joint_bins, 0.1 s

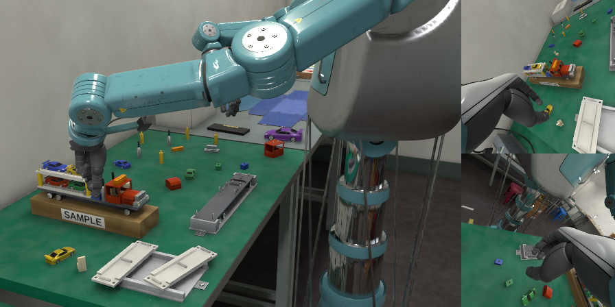R joints 32 48 -42 95 92 -89 -90, 345 -245 183, 0 1 -100, -50 87 1, 27, tips 15 26 124, 24 68 125, 6 67 125. L joints 59 30 -53 39 92 -61 -67, 585 285 180, 0 0 -100, -53 85 0, 9, tips 15 -30 124, 15 -63 125, 6 -44 74. Torso joints 474. Base. Camera 308 1164 589, 2 -93 -36, -100 -2 1

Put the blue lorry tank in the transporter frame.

127 129 128 129 128 129 128 72 128 128 128 128 128 128 128 128 128 128 128 128 128 128 128 128 24 128 128 128 128 128 128 128 128 128 128 128 128 128
